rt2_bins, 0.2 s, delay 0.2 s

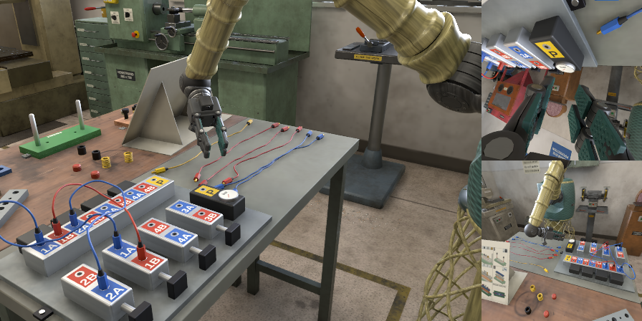R 485 -612 147, 32 82 -48, -94 35 -1, 32. Camera 1036 171 548, -57 -71 -42, -77 63 -1

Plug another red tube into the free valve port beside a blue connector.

0 117 122 125 134 125 100 183
